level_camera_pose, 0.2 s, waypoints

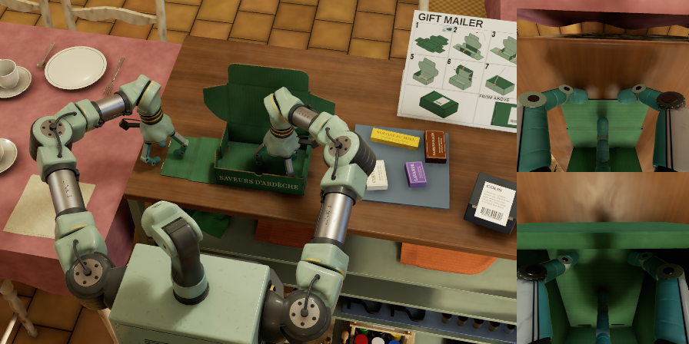R 24 1538 1212, -1 100 -1, -65 -1 -76, 80, tips 0 -49 147, 42 24 146, -41 24 146. L -292 1545 1270, 12 99 -2, -34 6 94, 46, tips 0 31 132, 27 -16 133, -27 -16 133. Base. Camera 1555, -2 79 61, 100 3 0
R506884553499600499435499424080t500500500i500500500m500500500 L427886568512599498466506594046t500500500i500500500m500500500 B500500500

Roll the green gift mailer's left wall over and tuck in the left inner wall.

R505890553500600500435500424088t500498500i491502502m485506501 L429889568512599498466506594046
